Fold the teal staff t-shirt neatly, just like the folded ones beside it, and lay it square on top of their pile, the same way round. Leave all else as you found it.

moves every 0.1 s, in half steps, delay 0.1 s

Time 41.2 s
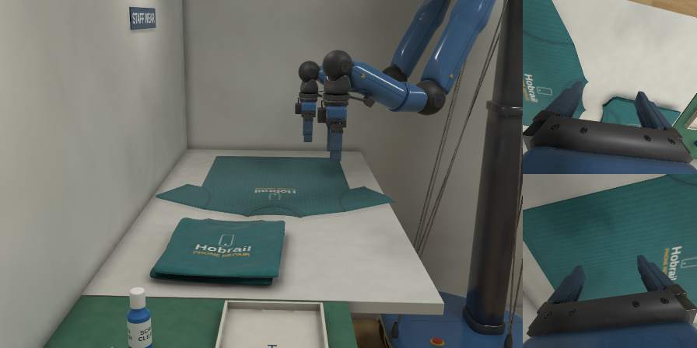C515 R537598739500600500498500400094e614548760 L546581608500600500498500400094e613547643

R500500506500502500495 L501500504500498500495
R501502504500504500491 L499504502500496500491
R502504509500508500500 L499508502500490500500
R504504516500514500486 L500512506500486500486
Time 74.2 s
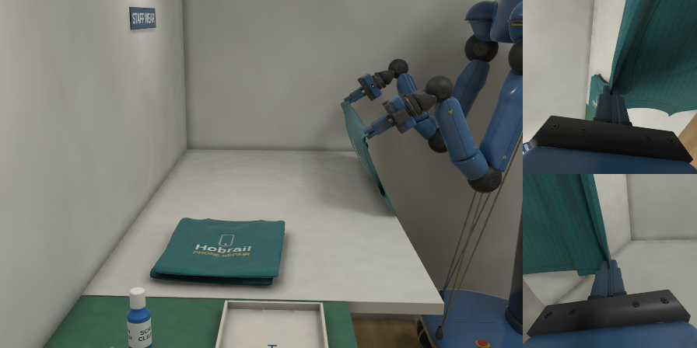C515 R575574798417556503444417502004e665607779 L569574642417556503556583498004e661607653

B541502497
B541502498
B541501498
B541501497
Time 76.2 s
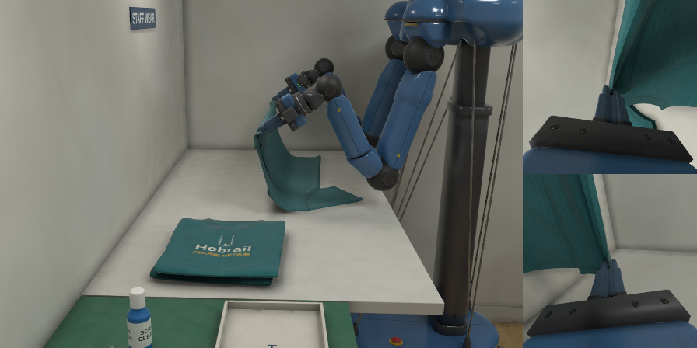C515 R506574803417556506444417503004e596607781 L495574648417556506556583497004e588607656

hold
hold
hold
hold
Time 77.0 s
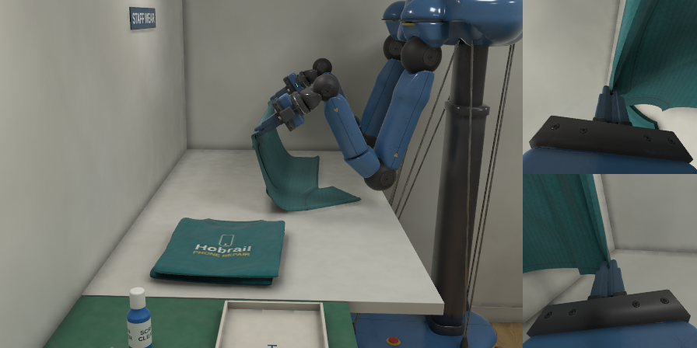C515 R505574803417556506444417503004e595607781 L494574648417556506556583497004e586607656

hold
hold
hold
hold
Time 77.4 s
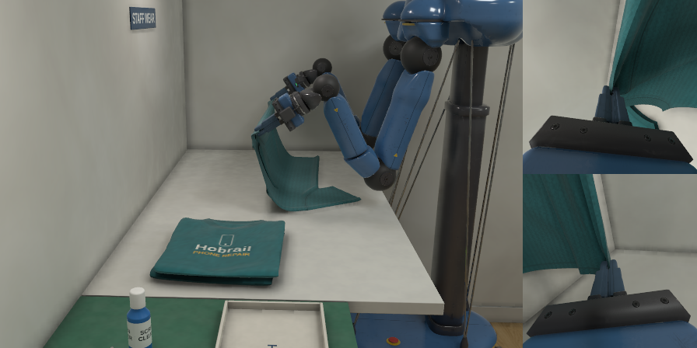C515 R505574803417556506444417503004e595607781 L494574648417556506556583497004e586607656

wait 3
R498502500 L498502500500500498500
R494504501500500498500 L494504501
R487510501499500494500 L487510501499500496500
R481516502500500492500 L481516502499500494500
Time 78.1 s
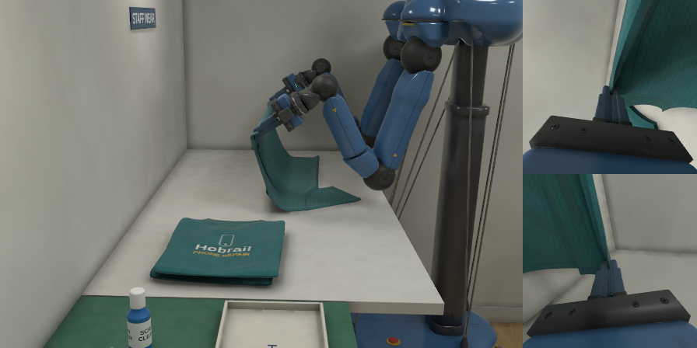C515 R504575803418557506443418503004e594607781 L493575648418557506557582497004e585607656

R475524503498500489500 L473522502498500489500
R471528504499500487500 L469526502499500487500
R465532503499500484500 L463532502499500485500
R459540501498500481500 L456538503498500481500
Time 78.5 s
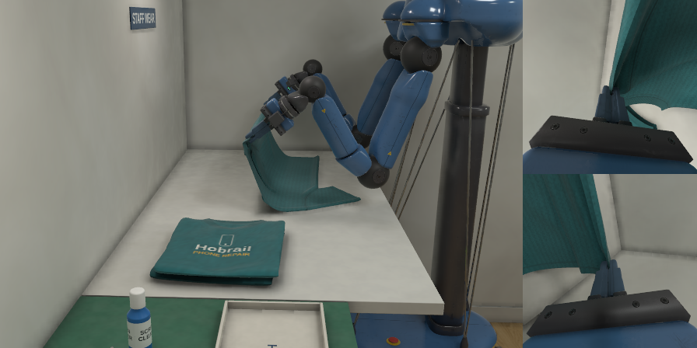C515 R498581804424564505436423504004e590605782 L487580648423564505564577496004e581606656

R454544504498502479500 L453544502498500479500
R452548504499502477500 L453548502499500477500
R452550504499500475500 L452550504497500477500
R454550504499500475500 L454550503497500477500
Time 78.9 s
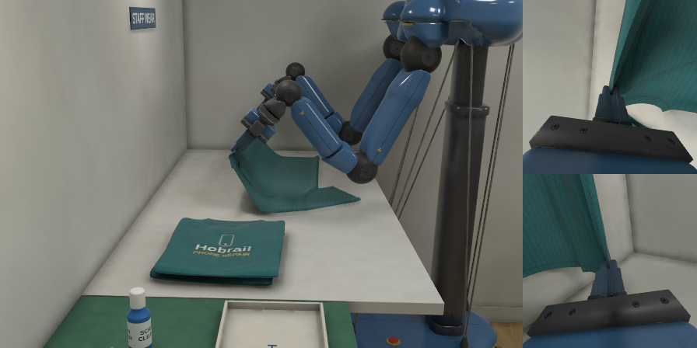C515 R487591804436576505424435505004e581602783 L476591649435576505576565495004e572602656

R456550503497500477500 L456550503499500475500
R458550503497500477500 L456550503499500475500
R458550503499500475500 L456550503497500475500
R458550503499500475500 L459550501497500475500
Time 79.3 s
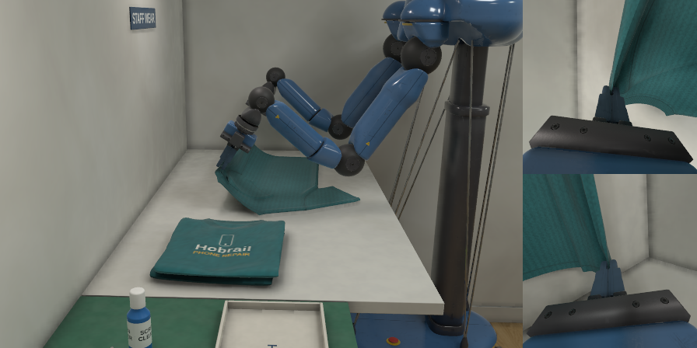C515 R477602805451587503413451506004e571596784 L466602650451587504587549494004e562596656

R462548504499500475500 L463548502497500475500
R465546503499500475500 L465546503497500475500
R467544503499500475500 L465544503499500477500
R467544503499500477500 L467544501499500477500
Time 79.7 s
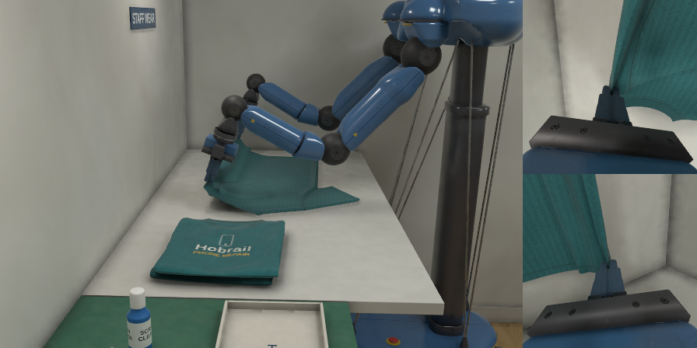C515 R469613806469595502405469506004e560588786 L457613650469595502595531493004e551588656

R469544502498500479500 L469546502499500477500
R473542502498502481500 L473544502498500479500
R479540502499500484500 L479540502497500483500
R484536501499500487500 L482536500499500487500
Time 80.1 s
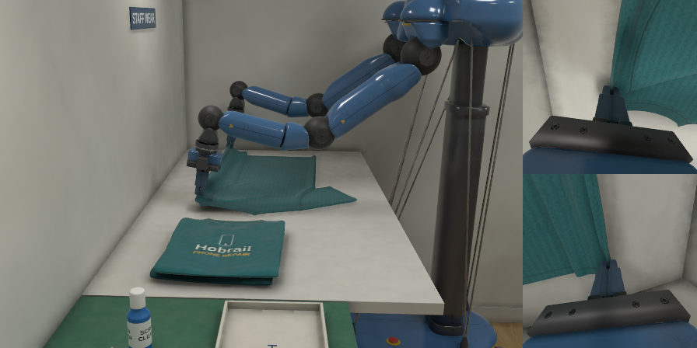C515 R462623806485599501401485507004e549576787 L451623651485599501599515493004e540576656

R485530501500500492500 L485530501500500492500
R489524502499500494500 L490522500499500494500
R494516501499500496500 L494516499499500496500
R498508500500500498500 L498508500
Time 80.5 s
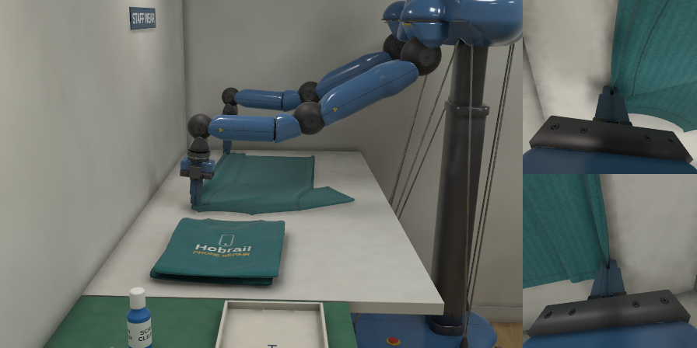C515 R459630806492600500401492507004e542565788 L448630651491600501599509493004e533565656

R500504500 L500504500500500498500
R500502500
hold
hold
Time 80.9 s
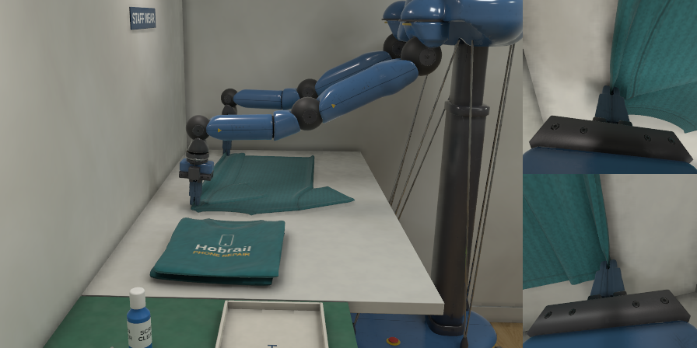C515 R459630806492600501401492507004e541563788 L447630651492600501599508493004e531562656

R500500500500500498530 L500502500500500500530
hold
R500500500500500500500
hold
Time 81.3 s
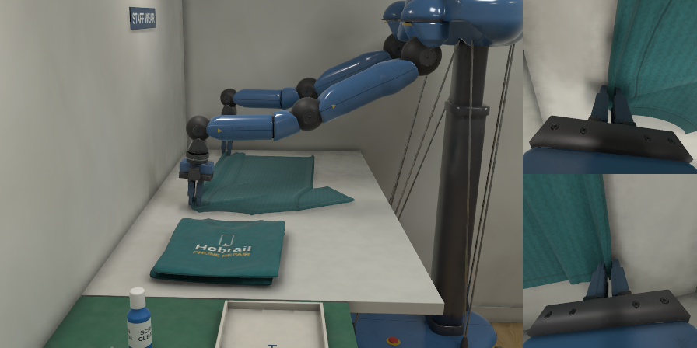C515 R459630806493600501401493507019e540561788 L447631651492600501599508493019e531562656

hold
L502498500
hold
hold
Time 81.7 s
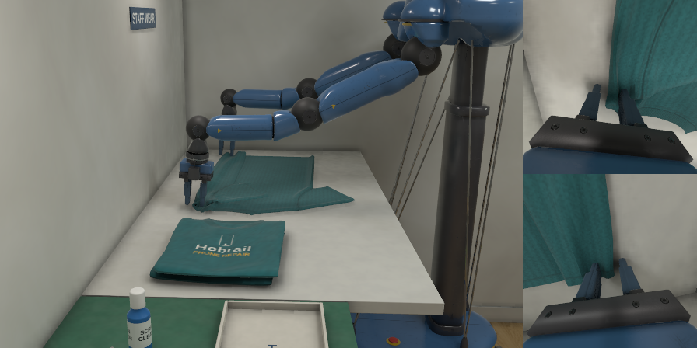C515 R459630806493600501401493507034e540562788 L447630651492600501599508493034e531562656

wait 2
L500500502
R501500504
L500500502
hold
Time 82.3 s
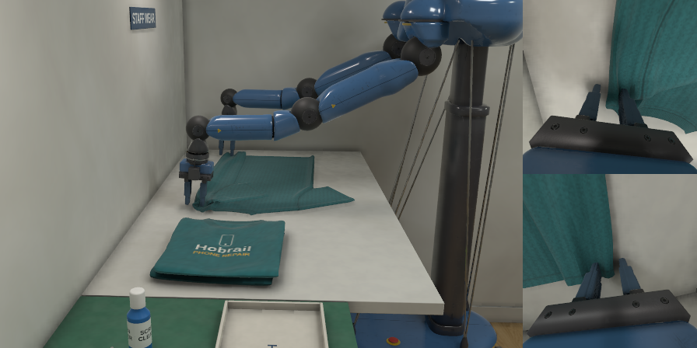C515 R459631807493600501401493507034e540562788 L447631651492600501599508493034e531562656

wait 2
L500498500
R500494500e502496500 L500492500e500494500
R500484500e502486500 L500484500e500484500
R500472500e500472500 L500472500e500472500
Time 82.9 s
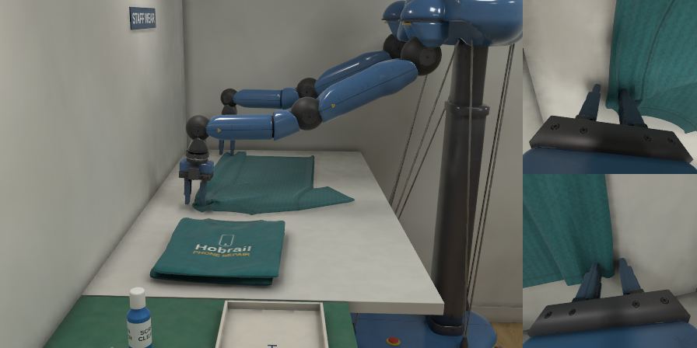C515 R459630807493600501401493507034e540561789 L447630651492600501599508493034e531561657

R500462500e500466500 L502462500e502466500
R502452498e502466498 L502452500e502466500
R502450498e502466498 L502452500e502464500
R500456500e500462500 L500456500e500462500
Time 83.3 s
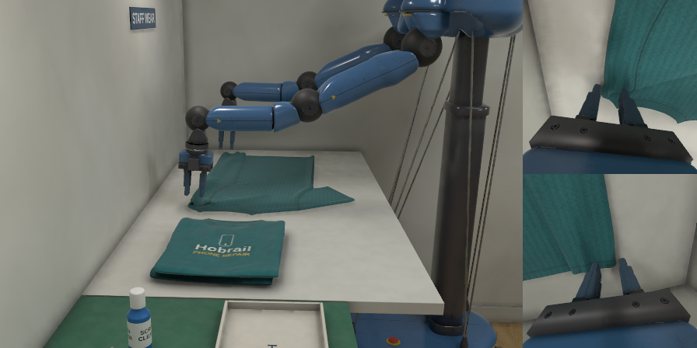C515 R459622807493600501401493507034e541555789 L447622651492600501599508493034e531555657

R500464500e500462500 L500464500e500462500
R500464500e500462500 L500464500e500462500
R500460500e500462500 L500460500e500462500
R500460500e500462500 L502460500e500462500
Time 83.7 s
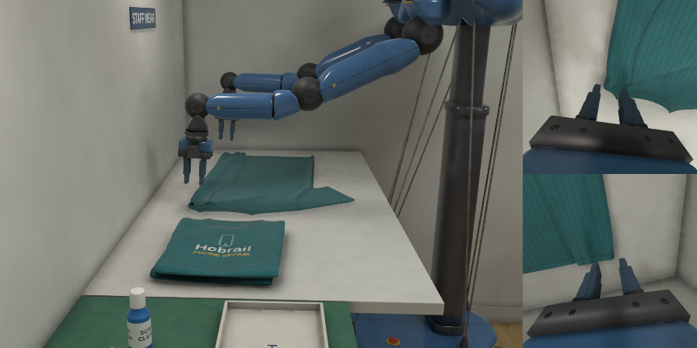C515 R459613807493600501401493507034e541546788 L447613651492600501599508493034e531546657

R502462500e500462500 L502462500e500462500
R502462500e502462500 L502462500e500462500
R500462500e500462500 L500462500e500460500
R500464500e500462500 L500462500e500460500
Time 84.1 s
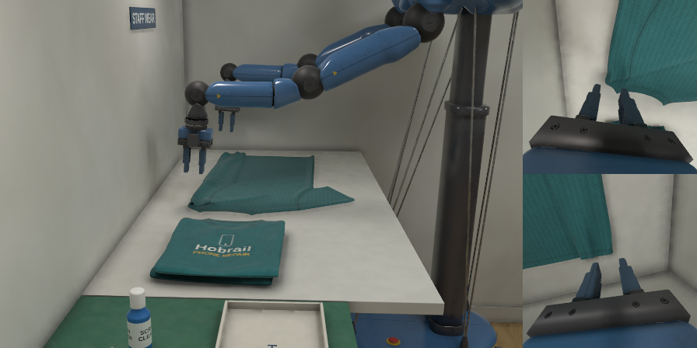C515 R459604807493600501401493507034e541538788 L447604651492600501599508493034e531538657

R500462500e500462500 L500462498e500462500
R500460500e500462500 L500460498e500462500
R500462500e500462500 L502462500e500462500
R502460500e502462500 L502460500e500462500
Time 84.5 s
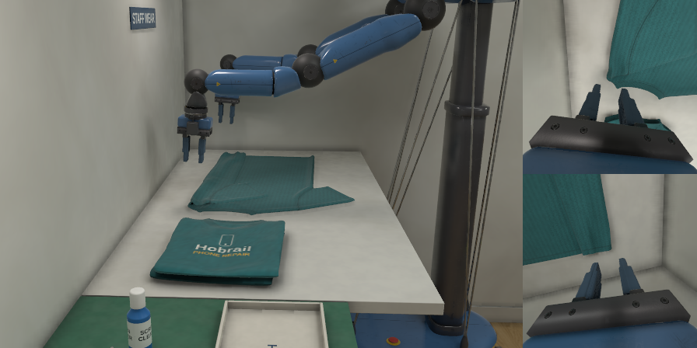C515 R459596807493600501401493507034e541530789 L447596651492600501599508493034e531529657

R502460500e502462500 L500460500e500460500
R500462500e500462500 L500462500e500460500
R500464500e500462500 L500464500e500462500
R500462500e500462500 L502464500e500462500
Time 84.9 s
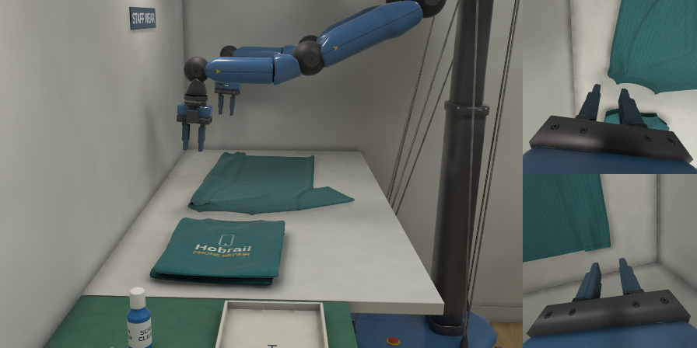C515 R459588807493600501401493507034e541521789 L447587651492600501599508493034e531521657

R500468500e500460500 L500468500e500458500
R500478500e498464500 L500478500e498462500
R502488498e500480500 L502488500e500480500
hold
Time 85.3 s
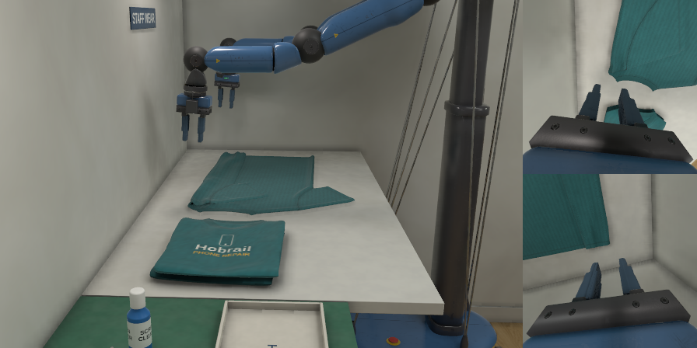C515 R459581807493600501401493507034e540512789 L447581651492600501599508493034e531512657

R500500500
hold
hold
R504498499500500500511 L506498499500500500517
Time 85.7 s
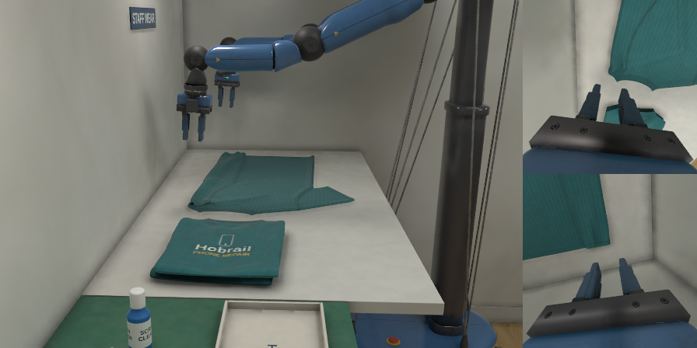C515 R459581807493600501401493507034e540512789 L447581651492600501599508493034e531512657

R511498498 L514498501
R519500498 L526500503
R527502498 L536500506
R535502497 L551502509
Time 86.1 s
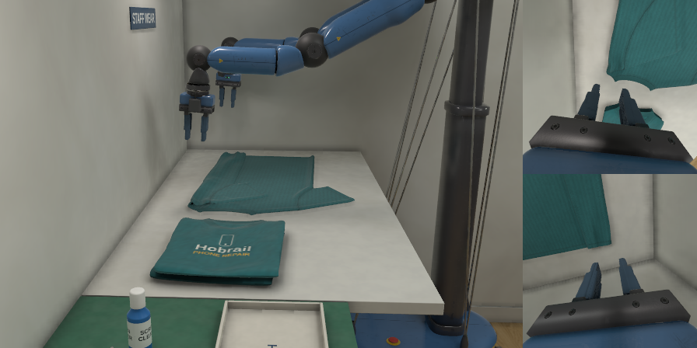C515 R461581807493600501401493507034e543516788 L450581652492600501599508493044e534518657

R544502495 L563504511
R552506495500500498500 L573506512498500498500
R560508495 L583508514
R567510492 L593512516500500498500
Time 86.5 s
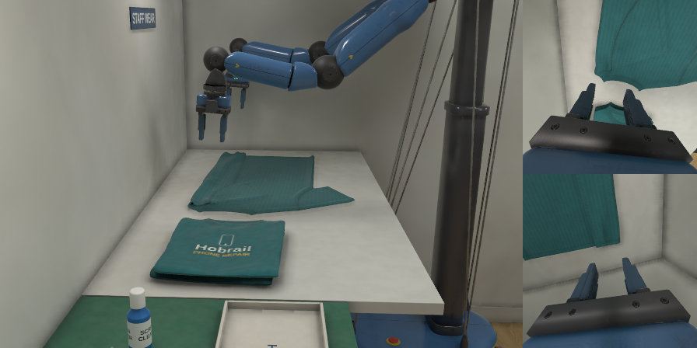C515 R470582806493600501401493507045e552529786 L463582654493600500599507493051e547534658

R571512493498500498500 L599514517501500496500
R571516493 L601516517
R571518493 L599518517
R569520492501500496500 L597520517
